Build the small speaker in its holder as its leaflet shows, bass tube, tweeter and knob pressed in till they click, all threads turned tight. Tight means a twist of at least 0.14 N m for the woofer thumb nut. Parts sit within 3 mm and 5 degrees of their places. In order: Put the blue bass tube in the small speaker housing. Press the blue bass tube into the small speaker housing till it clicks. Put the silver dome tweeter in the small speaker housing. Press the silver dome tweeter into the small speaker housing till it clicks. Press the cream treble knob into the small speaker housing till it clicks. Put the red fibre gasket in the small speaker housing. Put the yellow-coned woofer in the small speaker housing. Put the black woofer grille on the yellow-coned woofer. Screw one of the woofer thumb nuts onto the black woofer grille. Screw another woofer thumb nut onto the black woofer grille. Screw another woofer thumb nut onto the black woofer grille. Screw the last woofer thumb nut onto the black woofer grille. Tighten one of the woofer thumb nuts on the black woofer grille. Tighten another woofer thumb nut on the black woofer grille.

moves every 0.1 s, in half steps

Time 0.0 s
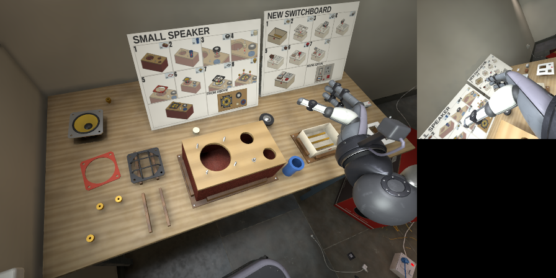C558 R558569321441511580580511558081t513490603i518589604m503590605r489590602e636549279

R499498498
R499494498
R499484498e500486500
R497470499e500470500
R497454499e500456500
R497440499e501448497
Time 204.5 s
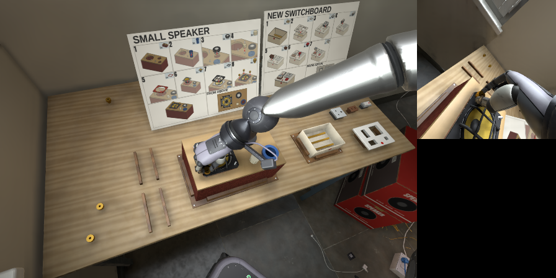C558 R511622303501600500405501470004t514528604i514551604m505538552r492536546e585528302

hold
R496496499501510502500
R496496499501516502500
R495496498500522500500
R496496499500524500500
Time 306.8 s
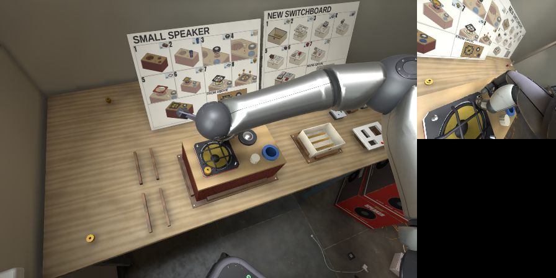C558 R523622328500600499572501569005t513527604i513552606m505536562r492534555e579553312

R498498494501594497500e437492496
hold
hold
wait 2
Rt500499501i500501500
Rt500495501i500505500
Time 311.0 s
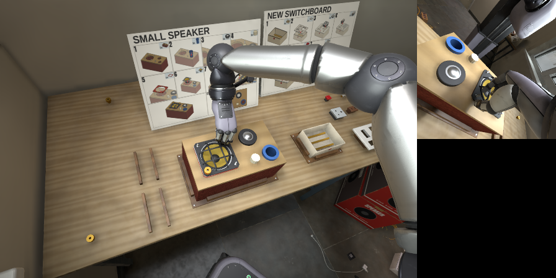C558 R522622328500600500519500402011t512522605i513555605m505536562r492534555e572553312

Rt500503500i500499500
Rt501506499i501496499m500500499
Rt501512497i501490497m500500497r500500498
Rt502517494i503484495
Rt499498501i499504502m500500499r500500499
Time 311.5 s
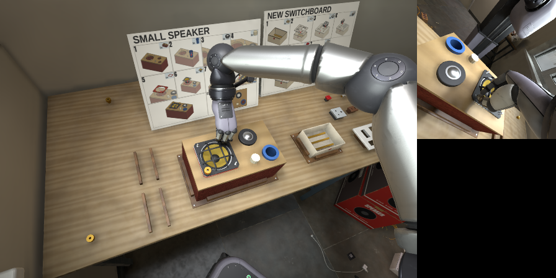C558 R522622328500600500519501402000t514535601i515544602m505536560r492534554e572553312

Rt500495502i499507502m500500502r500500501
R501498497500514500500t500499501i499502501m500500501r500500501
R501498497500554500500t500496501i499501501m500500502r500500502e544506503
R501498497500596500500r500500501
R502498499500624500500
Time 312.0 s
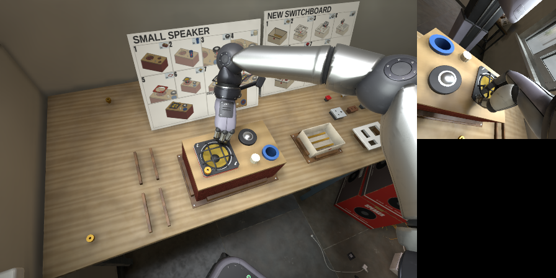C558 R523622328500600501486501401004t513528604i513551606m505536562r492534555e577553312

R501498497500638500500i500501500
R501498497500642500500
R501498496498642501500e633544473
R499498496499638503500
R499498496499632504500
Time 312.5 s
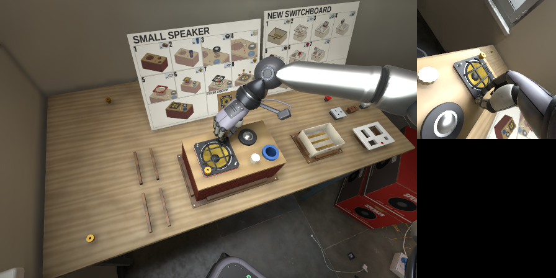C558 R524622328503600501410503457005t513527604i513552605m505536562r492534555e603558308

R496496495499628504500
R494496496499626504500
R493494498501626504500
R496494499501626504500
R498496501501628502500
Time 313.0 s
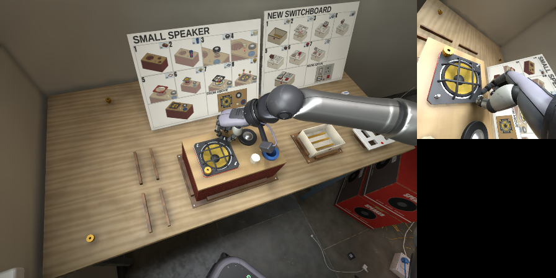C558 R523622327502600499410502543005t513527604i513552605m505536562r492534555e616570302

R498496501503632501500
R496496501503636501500
R496496501505640502500
R496496501505642502500
R498496501505642502500
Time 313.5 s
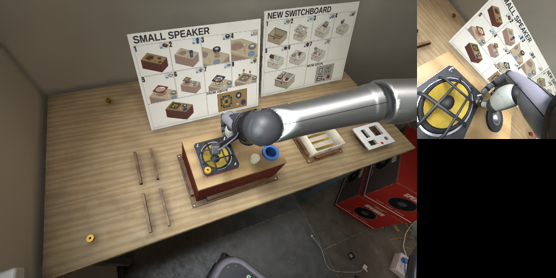C558 R523622328501600498484502599005t513527604i513552605m505536562r492534555e602556308

R497498499503642501500
R497498497502644499500e366460511
R496498495502644499500
R496498495502644499500
R498498494502626499500
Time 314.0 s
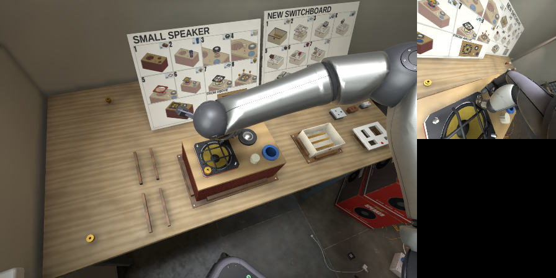C558 R523622328499600499575501566005t513527604i513552605m505536562r492534555e576547311

R498498494500584500500
hold
R499496496500514500500
Re501508502
R499498498
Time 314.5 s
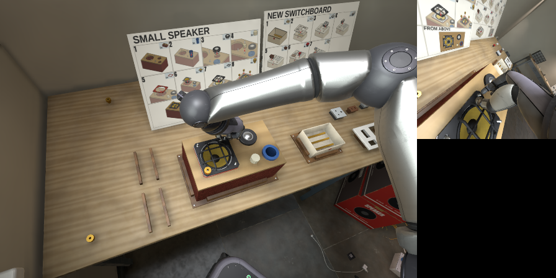C558 R523622328499600500590501543004t513527604i513552605m505536562r492534555e569548310

hold
hold
Rt500497500i500502500
Rt500495500i500505500
hold
Rt500495500
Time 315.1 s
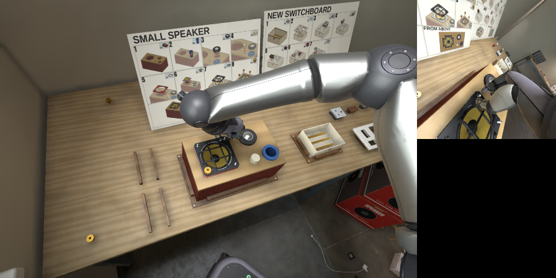C558 R523622328500600500590501544008t513526604i513555605m505536562r492534555e570548310

R499496496500498500500t500494501
R499496496500464500500
R499498498500420500500t499493501
R499498498500384500500e571494502
R501500496500366500500t498493501
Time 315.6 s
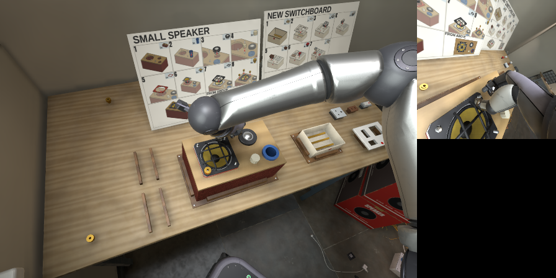C558 R523622329499600499571501571009t515525604i513556605m505536562r492534555e575547311

R502500493500358500500t497492501
R500498494502356499500
R499498496502356499500t499500500
R500500494502356499500t498500500
R500502494501358502500t498500500
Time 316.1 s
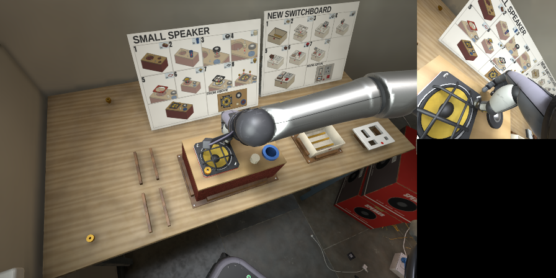C558 R523621328501600499478502598012t514522604i513556605m505536562r492534555e601554309

R500500494501360502500
R499500496501364504500e579598458
R497498499503370503500t500501500
R499498503503374503500
R499498503501376504500
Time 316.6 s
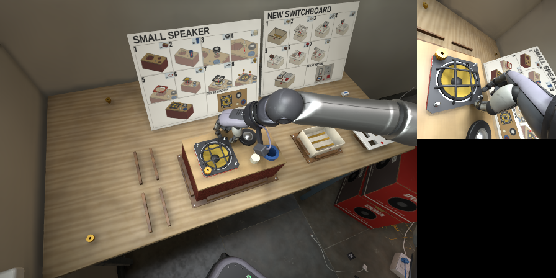C558 R523622327502600499408502539012t512522604i513557605m505536562r492534555e616571302

R498498501501374502500
R496498501501374502500
R496494501501372504500
R496494499499368504500
R492494496498362505500
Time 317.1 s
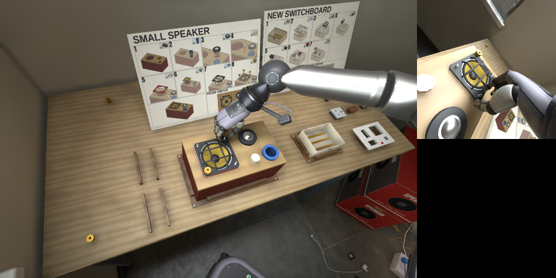C558 R524622328503600501412503452012t512522604i513556605m505536562r492534555e604558308

R492494495497358503500
R492496495497356503500
R493496494497356503500
R495498493499362503500
R496496495498398501500
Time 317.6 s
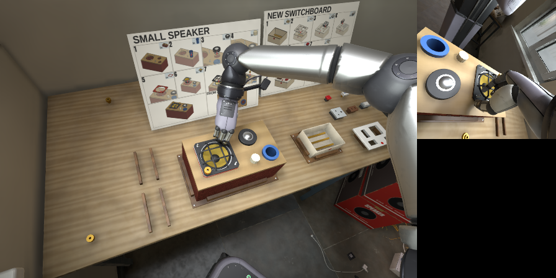C558 R523622328500600501493501400012t512522604i513556605m505536562r492534555e578552312

R499498496
R501498497500476500500i499501500
R503498497500492500500
Ri499502500
hold
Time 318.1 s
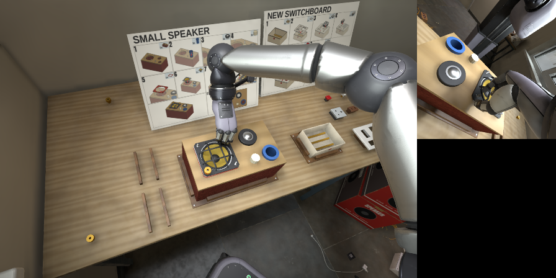C558 R523622328500600500519500402011t512522604i513555605m505536562r492534555e572552311

hold
Rt500501500i500500501
Rt501505499i501496499m500500499r500500499
Rt501512497i502490497m500500497r500500498
Rt502517495i503484495r500500497
Ri502488496m500500497
Rt499493502i498508502m500500502r500500502
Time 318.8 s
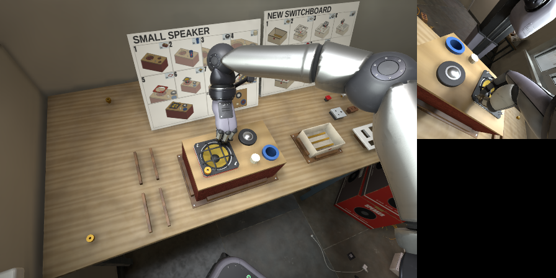C558 R523622328500600500519500402000t514536601i515542602m505537559r492534553e572552311

Rt499496502i498505502m500500502r500500502
Rt499492503i498508503m500500503r500500502
Rt500501500i500499500m500500501
Rt500497501i500503501r500500501
R499498498500520500500i500502501e518506502
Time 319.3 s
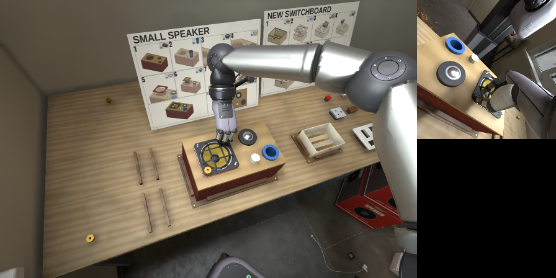C558 R523622328500600500518500402002t513529604i513550605m506536562r492534555e572552311

R499498498502562499500
R502498499502604499500
R502498499500630500500
R501498497499640503500
R501498497499642503500e637528478
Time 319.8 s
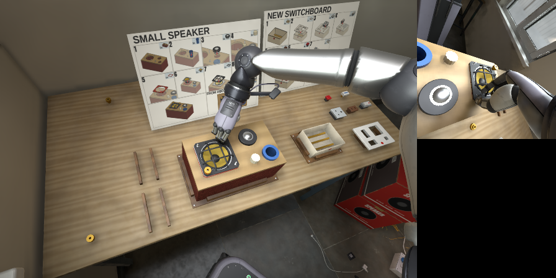C558 R523622329501600502445502416005t513527604i513552606m506536562r492534556e588553311

R501498496498640501500
R501498496498636501500
R495498493499632503500
R493496494499628504500
R492496495499626504500
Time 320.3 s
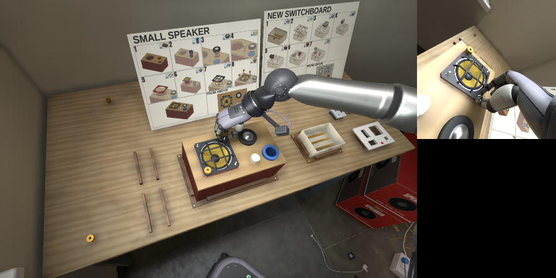C558 R524622328502600500400502495005t513527604i513552606m506536562r492534556e612565305

R493494498501626504500
R496496501503626503500
R498496501503628503500
R498496501503632503500
R496496501503636501500
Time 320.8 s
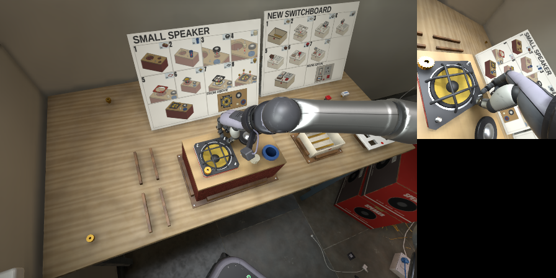C558 R523622327502600499434502575005t513527604i513552606m506536562r492534556e614569303

R496496501503640501500e389378545
R496496501503642503500
R496498499503644503500
R497498497503644501500
R497498497502644499500
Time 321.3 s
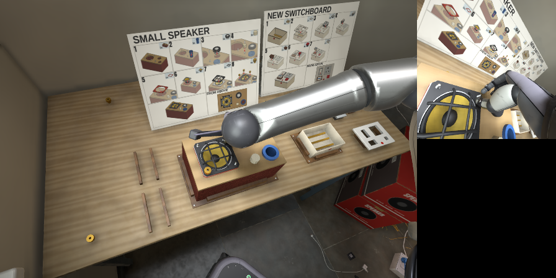C558 R523622328500600498528502596005t513527604i513552606m506536562r492534556e589548310

R496498495502642499500e381486501
R498498494502642499500
R498498494502618499500
R498496494502574499500
hold
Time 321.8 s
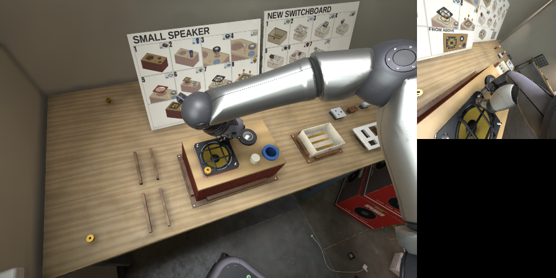C558 R523622328499600500589501546005t513527604i513552606m506536562r492534556e570546310

R501498496500512500500
hold
hold
Rt500496500i499503500
R499498498t500495500i499504500
R499496498t500494500
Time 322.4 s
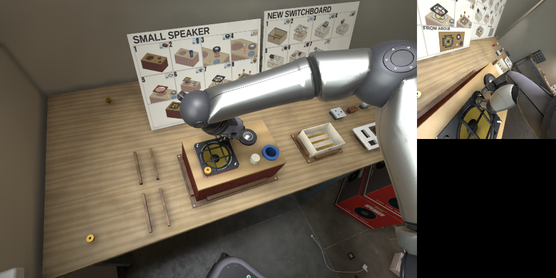C558 R523622328499600500590501543006t513526604i513554606m506536562r492534556e569546310

R499496498t500494501
Rt500494501
Rt500494501
R499500496500492500500t500494501
R499500498500454500500t499493501e525500504
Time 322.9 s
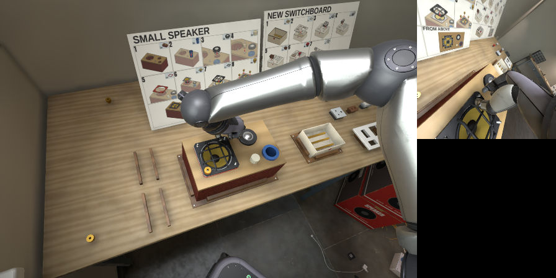C558 R523622328499600500590501544009t513525604i512556606m506536562r492534556e569546310

R499500498500412500500
R499500498500378500500t499492501
R500500494500364500500t498492501e601508501
R499500492499358498500t497492501
R498498494502356499500
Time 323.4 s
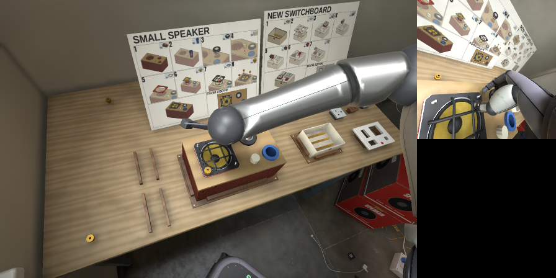C558 R523622328500600499534501594014t513519605i512556606m506536562r492534556e584547310

R499498496502356499500t498497500
R502500493503356501500t496498500
R502500493503360501500
R500502494501364502500
R497500497503368501500t499500501
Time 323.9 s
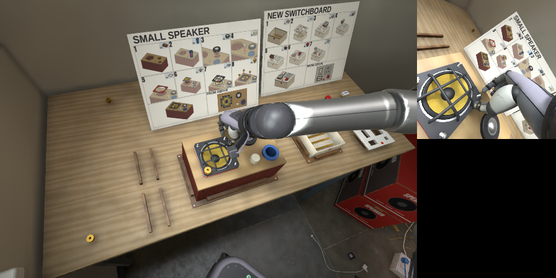C558 R523622328501600498440502580015t511519605i512556606m506536562r492534556e612565305

R496500499501372504500t501503500
R496498501501374504500
R498498501501376504500
R498498501501374504500t501501500
R498496501501374504500
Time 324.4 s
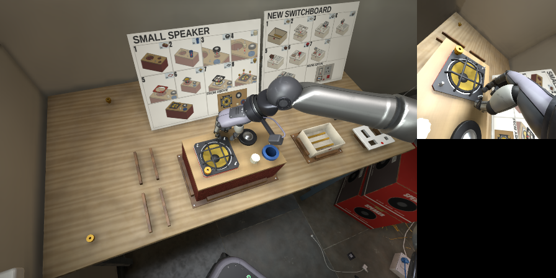C558 R523622328502600499400502502012t512521605i512556606m506536562r492534556e614569303

R496496501501372502500e414404538
R494494500501368504500
R490494497499362504500
R489494493498358505500
R491496493497356503500
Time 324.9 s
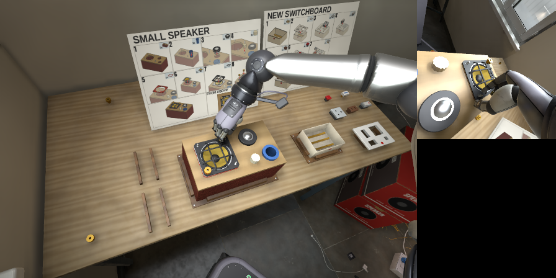C558 R523622329502600502439502421012t512522605i512556606m506536562r492534556e593553311

R493496494496356501500
R495498493496364501500
R498498494498402501500
hold
R501498497500478500500i500501500
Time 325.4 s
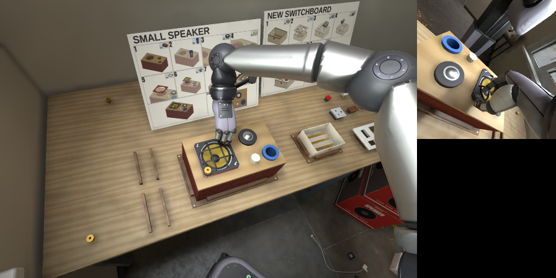C558 R522622328500600500516500401012t512522605i512555605m506536562r492534556e572551311

hold
Ri500502500
hold
hold
Rt500503499i500499500
Rt501509498i501493499m500500499r500500499
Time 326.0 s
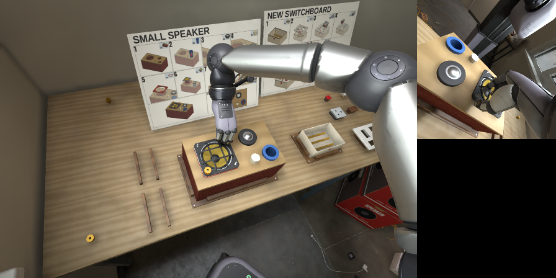C558 R522622328500600500519500402010t512523604i513555605m506536562r492534556e571552311

Rt502515496i502488496m500500497r500500497
Rt501517495i502485495
Rt501512496i502489496m500500497
Rt499493502i499508503m500500503r500500502
Rt500497502i499503502m500500502r500500501
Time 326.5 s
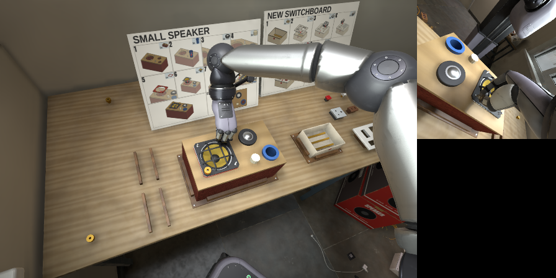C558 R522622328500600500519500402000t513533602i514546603m506536560r492534554e571551311

Rt500500501i499500501m500500499r500501499
R501498497500524500500t500495502i499504502m500500501r500500501
R501498497500564500500e553506504
R501498497500566500500t499493501i499505501
Rt500497500r500500501
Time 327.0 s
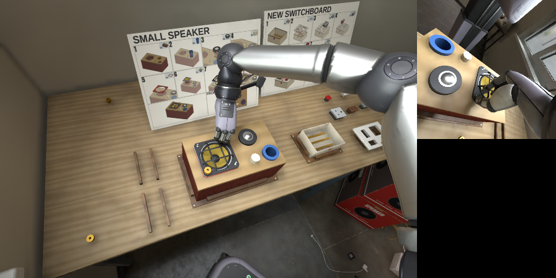C558 R523622328500600500492500400004t513527604i513551606m506536562r492534555e577552312

R499496498500518500500t500499500
hold
hold
hold
R501500497t500499500i500502500
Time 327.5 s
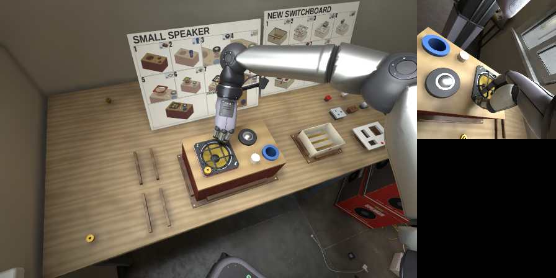C558 R523622328500600500487500401005t513527604i513551605m506536562r492534555e579552312

R501500497500498500500t500495500i500505500
R501500497500490500500
R501500497500482500500t500497500
R501500497500484500500
hold
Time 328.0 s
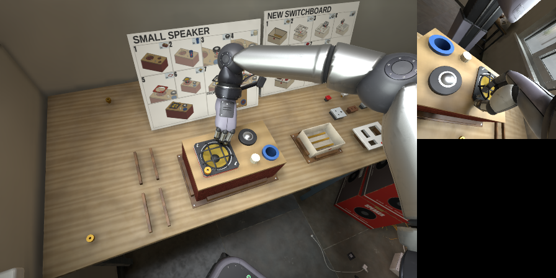C558 R523622328500600500495500400011t513522604i513556605m506536562r492534555e577552312

hold
hold
hold
R499472496t500496500i499506500
R495448493500502500500i499507500
R493442492496514495500
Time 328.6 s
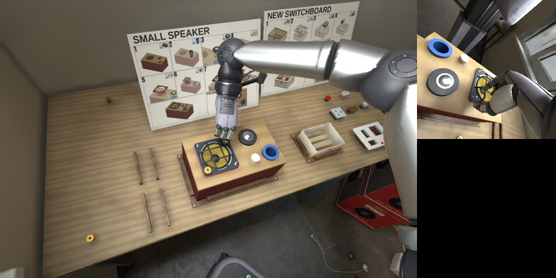C558 R522617328500600500495500400017t512519604i512561605m506536562r492534555e577551312

R493454494491528493500i500501500
R494470496487538488500
R494480496486544486500
R494484496486546486500i500499500
R492484496486548486500
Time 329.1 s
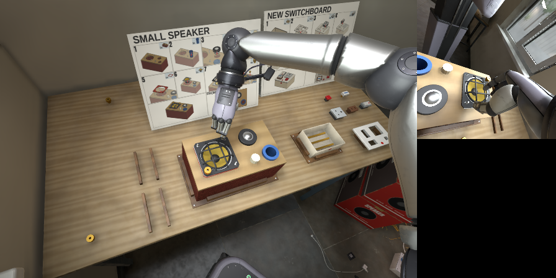C558 R521612327508599490467493406018t512518604i512561605m506536562r492534555e579549311

R492484495486548486500
R492484495486548486500
R491484493486548486500
R491486493486548486500
R491486493486546486500
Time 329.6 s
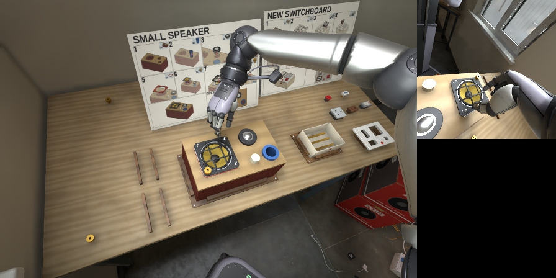C558 R520609326512597477437490423018t512518604i512561605m506536562r492534555e582549311

R491488493486546486500
R490490491486546486500
R490490491486548486500
R490492491486548486500
R490490491486548486500
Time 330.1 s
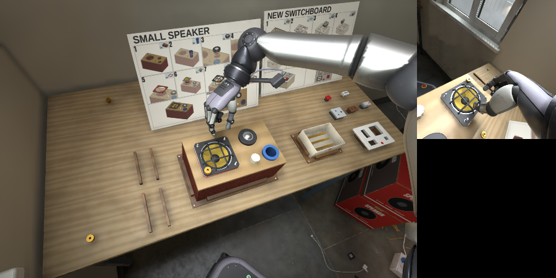C558 R518607324512592464414492449018t512518604i512561605m506536562r492534555e586548311

R490492489486548486500
R488494490486546486500
R488496490487546488500e532504495
R488496490487544488500e530506495
R486496486490536489500
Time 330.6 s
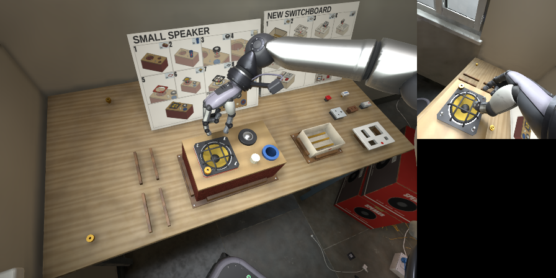C558 R515606322507587452402497480018t512518604i512561605m506536562r492534555e592548310

R483496483491526493500
R486496486496516495500
hold
hold
hold
hold
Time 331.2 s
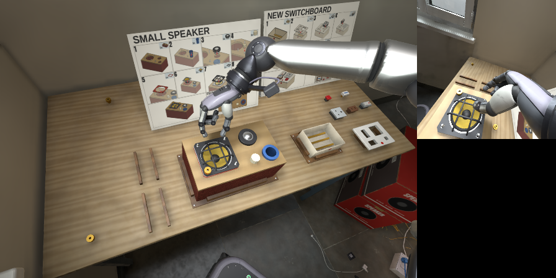C558 R513606320505586449401500490018t512518604i512561605m506536562r492534555e594548309

B501499500
B507495500
B519486500
B532477500
B540471499
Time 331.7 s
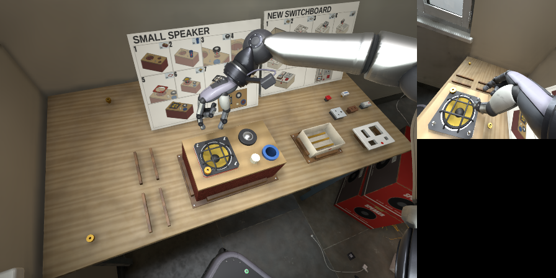C558 R511605327505586450401500490018t512518604i512561605m506536562r492534555e591548318

B542469499
B538471500
B530478500
B518487500
hold
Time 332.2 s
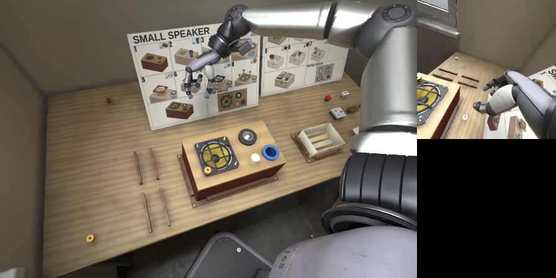C558 R503606351505586449401500490018t512518604i512561605m506536562r492534555e584548339

hold
hold
hold
hold
hold
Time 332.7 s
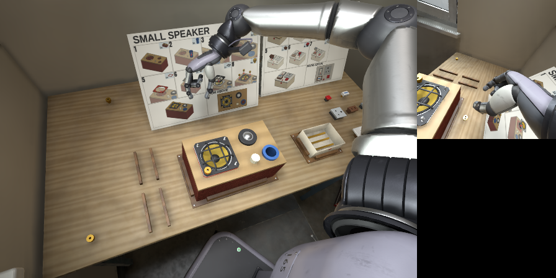C558 R503606350505586449401500490018t512518604i512561605m506536562r492534555e584548339

hold
hold
R499518498
R499544498
R499574498
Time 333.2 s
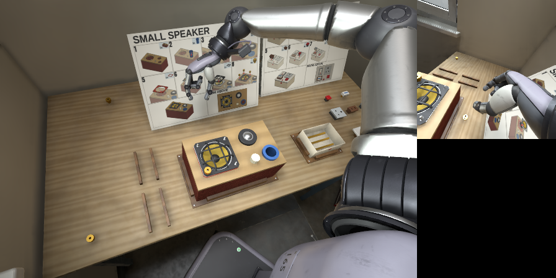C558 R503608350505586449401500490018t512518604i512561605m506536562r492534555e583549339

R499594498
R499610498
R499618498
R499618498
R499612498500502500500
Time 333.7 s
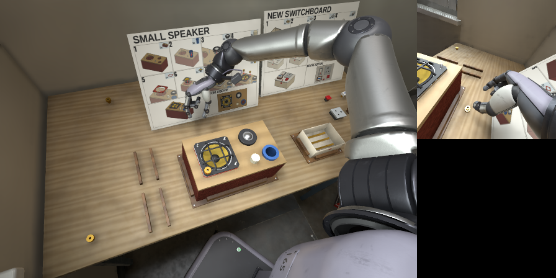C558 R503630350505586449401500490018t512518604i512561605m506536562r492534555e576556342

R499592496
R499572496
R501544496
hold
hold
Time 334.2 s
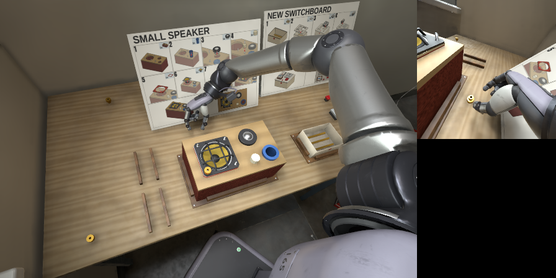C558 R503644350505586449400500490018t512518604i512561605m506536562r492534555e571562343

R499500498
hold
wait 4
R498512490
R496528482
R495540474
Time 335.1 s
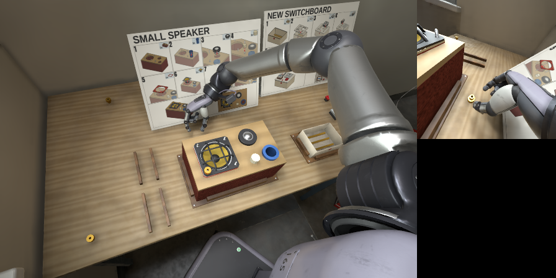C558 R503646349505586449400500491018t512518604i512561605m506536562r492534555e570563343

R496544472
R499538475
R501530478
R502518487
hold
